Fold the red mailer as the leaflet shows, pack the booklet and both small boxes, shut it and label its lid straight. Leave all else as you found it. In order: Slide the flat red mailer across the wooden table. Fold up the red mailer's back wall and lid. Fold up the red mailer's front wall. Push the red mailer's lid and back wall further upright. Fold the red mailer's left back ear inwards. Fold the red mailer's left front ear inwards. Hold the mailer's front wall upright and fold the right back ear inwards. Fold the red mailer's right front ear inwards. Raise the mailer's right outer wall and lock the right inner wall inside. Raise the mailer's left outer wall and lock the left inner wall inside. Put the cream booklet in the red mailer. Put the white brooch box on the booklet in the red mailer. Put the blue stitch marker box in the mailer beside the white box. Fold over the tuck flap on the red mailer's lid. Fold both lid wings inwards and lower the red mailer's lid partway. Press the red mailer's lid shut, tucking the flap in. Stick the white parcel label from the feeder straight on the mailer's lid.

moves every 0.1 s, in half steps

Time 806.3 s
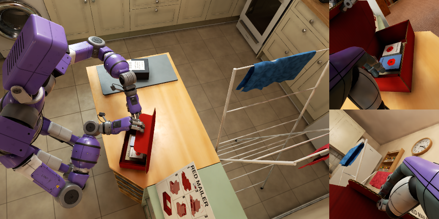C559 R501737366584553506553415502000t515538623i521552625m506553624r487551622e430752291 L487773398499599489456510590085t515503624i521403626m504403625r487403622e432731482

R500536496505486533500t500500501i500500501m499500500r500500501
R501550494505486533500t500499500i500501500m500501500r500501500
R507560493504490526500t499500499i500500499r500499499
R510562495t500504498i500499499m501497498r501497498e487502487
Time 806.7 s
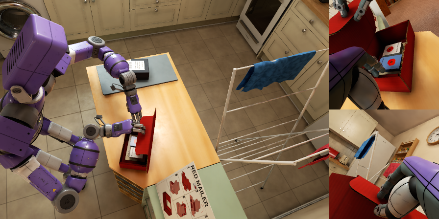C559 R499744366574566514566425506012t515530625i520554625m505560626r486561624e428750286 L487773398499599489456510589084t515503624i521403626m504403626r487403622e432731482

R510556495t500507497i500502499m501495497r501493497e489506493 Lm500497501
R509538495t500495500i500511501m500507500r501503498
R502530496501500506500t500487501i500517500m499514501r500517499
R492510497501496510500t500481502i500520501m499518501r500525499
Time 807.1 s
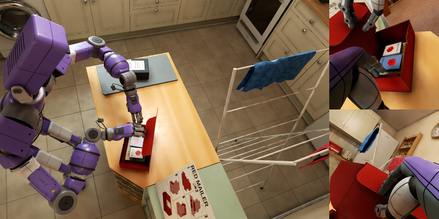C559 R500752365571568515569427506024t515527624i520566625m505566625r487565621e426751285 L488773398499599489456510589084t515503624i521403626m504403626r487403622e432731482

R478490494499492516500t500480501i501520500m499520501r500529498 Lm499497500
R461470492496486524500t500480500i501519500m499519500r502530496
R451460490493480532500t500481500i500519500m499520500r503524496e518444459 L500510502
R456448472489470535500t500485500i500515500m499517500r501517499e516410435 L501480514
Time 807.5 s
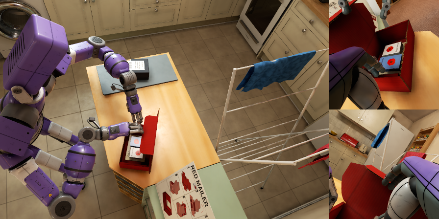C559 R490745363555581520579441517073t515503625i521591626m504590625r489600618e427744279 L487773398498599489457509590085t515503624i521403626m504402625r487403622e432731482

R472440455487460535500t500492500m500513500 L504446526504498502500
R481436442487454529500t500497500m500506500r499505501 L516428546497506494500m500501500
R485444438488456521500r498501501 L532438563489520483500m500502500
R494460435491460505500m500499500r499493503 L560446570482534472500m500503500
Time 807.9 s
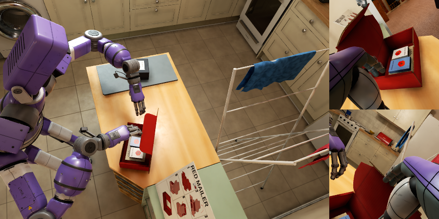C559 R485734351533591525578459548085t515497624i521597625m504599625r488606619e423721262 L493759409505599484466517593085t515503624i521403626m504402626r487403622e429723486

R504480430495464490500m500498500r499491503 L584450566475542464500
R511492427496466482500 L591442540472546457500
R511494425498466478500 L585430512470550455500
R512494429498468480500 L570432478472548457500e576520437
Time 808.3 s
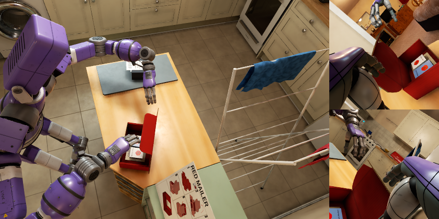C559 R487732336538587531557452567085t515497625i521597625m504597625r487598622e407712252 L512745415525587458508541591084t515503624i521403626m504403626r487403622e436727481

R514494429498470480500 L564438454474546459500
R524496436496468480500 L553454428477540462500
R537502441496468480500e507534509 L539472405481534466500
R547506448498466478500e529544517 L519488403486522479500
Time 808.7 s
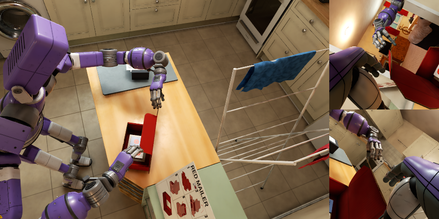C559 R494731323542582538532447579085t515497625i521597625m504597625r487598622e402713251 L522736398530571437544548575084t515503624i521403626m504403626r487403622e452730464

R555508449498464478500e546544524 L500500416495510491500
R560506463496464478500 L491506447500502498500
R563506488494466477500 L494502479
R564508508494468477500
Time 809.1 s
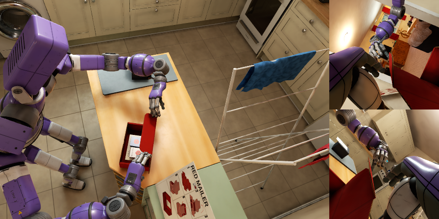C559 R507732317544576548501446584085t515497625i521597625m504597625r487598622e416722258 L521736388530570435547548574084t515503624i521403626m504403626r487403622e455732458

R558512521494468479500 L500502502
R543516534496468480500
R528520547496468478500
R513516539495476484500
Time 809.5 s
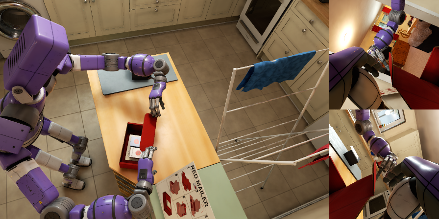C559 R514735324543570556475449583085t515497625i521597625m504597625r487598622e432725270 L521736388530570435547548574084t515503624i521403626m504403626r487403622e455732458

R504510520497488492500
R501504506
hold
R500500500500500500500
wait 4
R498500500
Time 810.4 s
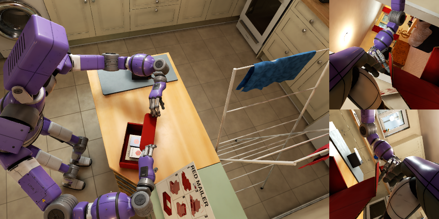C559 R515736327543569558469451582085t515497625i521597625m504597625r487598622e434725273 L521736388530570435547548574084t515503624i521403626m504403626r487403622e455732458

hold
hold
R500504502 L500504498
R497518510500502502500 L495518486
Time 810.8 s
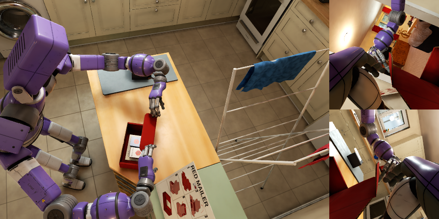C559 R515736327543569558469451582085t515497625i521597625m504597625r487598622e434726273 L521736388530570435547548574084t515503624i521403626m504403626r487403622e455732458

R492532517500504502500e486514495 L492534477500500502500
R493538513e488514497 L495538484
R497538506e492514501 L499536494500498502500
R498532502499506506500 L498532500502494504500i500502500
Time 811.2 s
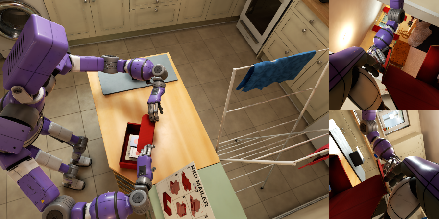C559 R514743330543570557470451582085t515497625i520599625m504597625r487598622e432729272 L520743385530570435546549574085t515503624i521401625m504403626r487403622e453735457

R496526502499512510500 L494526499503490508500
R492518501499516516500i501497501 L492516499505482514500i501504500
R490514503498522522500i501496501 L488514499506478521500m502501500
R488514505502526526500t501501500i501496501m501498501r500498500 L486516499504474526500i502505501
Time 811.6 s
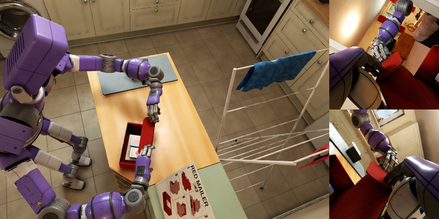C559 R511745330542574553486448584087t514497624i520599625m504600625r487598622e428730269 L518745385530574439532553579087t515503624i520401624m502401625r487403622e450738461

R487518507509528529500t501506501i501494501m500496501r500495500 L486518497497474530500i502505501m502503500
R487520509520528528500t502507501m500495501 L484520495487472531500t501501500i501506501m502504500
R489524511528528527500i500495501 L485522491479474530500i501506501m502506501e462522523
R491524515534526521500m500493501 L487524489473476528500m502506501
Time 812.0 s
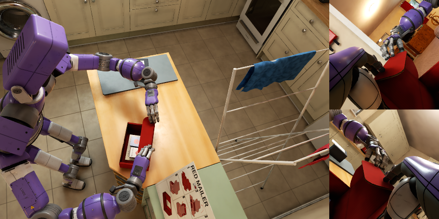C559 R508747331538573557512435575082t513502625i521597625m504602625r487593622e420733265 L514747385525573436504565576087t514503624i521403625m504400624r487403622e442741466

R492526517537524515500m500494501 L487526487468478523500t502500500m501507501
R494524518537520509500 L489524485466480517500i500504501m501508501
R497522516534516503500 L491524483467484509500t506498501
R501522516530514499500e470570541 L495522484469486505500i499503501m501509501
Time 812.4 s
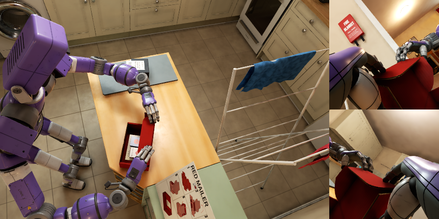C559 R506749334543558569526419552081t512503625i521595626m504601625r487593622e412744268 L512749382528558423486582556087t512505624i522405625m504400625r487403622e433751464

R501520514526512498500e476568548 L497520486473488506500t506497501
R501516510516506501500e485540531 L499516490t506497501m501510501
Rm500495500 L501512494496498502500i498502501m500510501
Lt505498501m500511501
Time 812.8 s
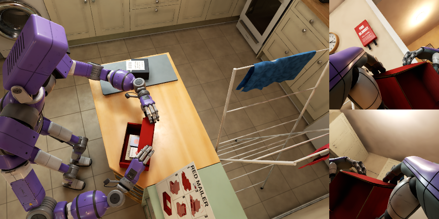C559 R506750336548548574527412540080t512503625i521596626m504602625r487593622e408753274 L512750381531548418483588544086t515503624i522404626m504400625r487403622e429757460

L501510494m500512500
Rt503500500 Lt501495501i499502500m500504500r500504500
Lt500492501i500503500m500503500
Rt503499500i500498500 Lm500502500
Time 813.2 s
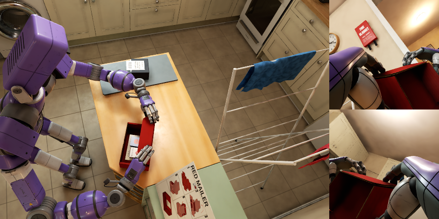C559 R506750336548548574527412540081t513503625i521596626m504602625r487593622e408753274 L512750381531547418483588544085t515502625i521403626m503399625r487406622e429758460

Rt502498500m500495501
Rt502497500i500499500
Rt502497500m500496501
hold
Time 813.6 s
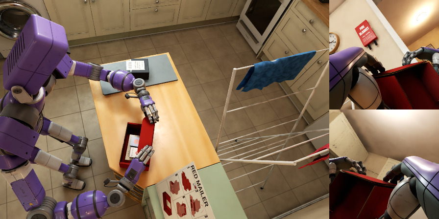C559 R506750336548548574527412539084t513500625i521597625m503603625r487593622e408753274 L512750381531548418482588544085t514501625i521402625m503398625r487407622e428758460

Rt502501501i499497501m501494501
Rt502505501i499495501
R500508504500496500500 L498508496502504500500
R484512503503474492500t502502500i500497500r500501500 L480514500496524496500t501497501i500503501r500499500
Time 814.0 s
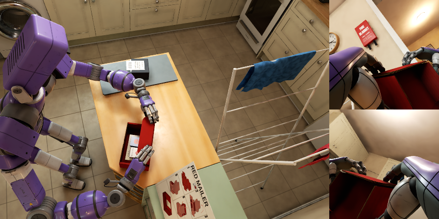C559 R506750336547548574526412540084t513501625i521597625m503603625r487593622e408753274 L511750381531548418483588544085t514500625i521402625m503398625r487407622e429758460

R468516503505452486500t502497500i500499501m501495501r500504500e539512536 L461518507491548489500t501501500i500501501m501504501r500496500
R462520503505440486500t502495499i500501500m500496500r500506500 L455520506493560485500t501505499i500499500m501504501r500494500
R463522505499436488500t502495499i499501500 L458522502499562486500
R463526507489436487500i499500500m500496501 L460524500509562485500t502504500m501505501
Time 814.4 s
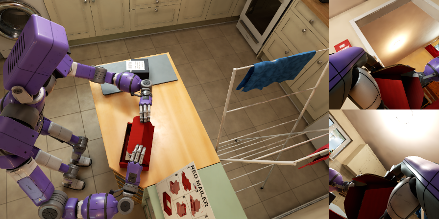C559 R497753336520542589500409542090t513495624i522599625m504601625r487598622e419753281 L502753382502542409508590542090t513505624i521400625m503399625r487402622e436756454

R461528509479444488500t503499500 L460528498520556484500i499501500
R457528508468464497500m501497501 L456530500533534491500t502500500m501504500e525470514
R455528504459486506500 L455528504542510500500i500502500m500502500r500502500
R456526502459502512500t501503501 L457524508542496504500t500491502i500505501m500502500r500505500
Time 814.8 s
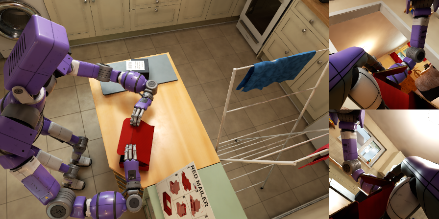C559 R488760337497559580485420558090t516493624i521599625m504598626r487599622e425748280 L492760383483560422526579556090t515507624i521402625m504401625r487401622e442751456

R462522501463508513500t500502501e456484450 L463522507538492505500t500492502
R478512500479506508500t499501501 L480512502522494504500t500499500i500499500m500500501r500498500
Rt499500500 L494504501t500503499
Rm500500499
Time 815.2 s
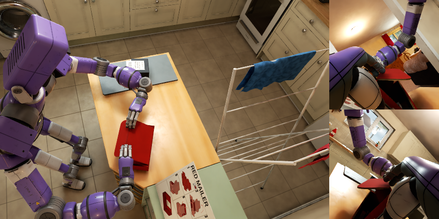C559 R483763337497572569492431572088t515495625i521599625m504598626r487599622e419746273 L487763384484573433521569570085t515503625i521403626m504401626r487402622e438749463

R500500500500500500500
R500500500 Li500499500m501500500
R500494498 L500494502m501500499
R505464488 L507464511
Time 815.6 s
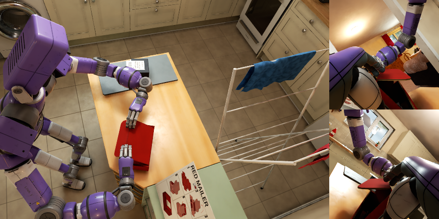C559 R483763337496572569492431572088t515495624i521599625m504598625r487599622e419746273 L487763384484573433521569570088t515505624i521401625m504401626r487401622e438749463

R510432481498502500500 L516430518502500500500
R512420483490514499500m500500501 L533414515510496497500
R513424493480528500500 L550416502519492494500
R516430503470544499500 L574432479531488491500m499500500e568436478
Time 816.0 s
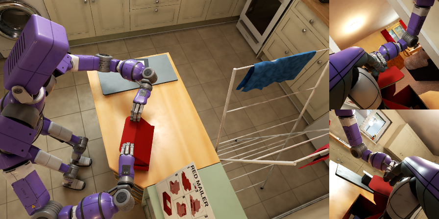C559 R485747334504578563500437578088t515495624i521599625m504598625r487599622e418739267 L494746387488578438520563575088t515505624i521401625m505401625r487401622e445741464

R519440514464554499500 L590454454539484489500e581430453
R519454536460558498500 L596472438543482486500e580430435
R519470556462556499500 L588492432543482486500e569436426
R518478568462556497500 L573524422546482484500
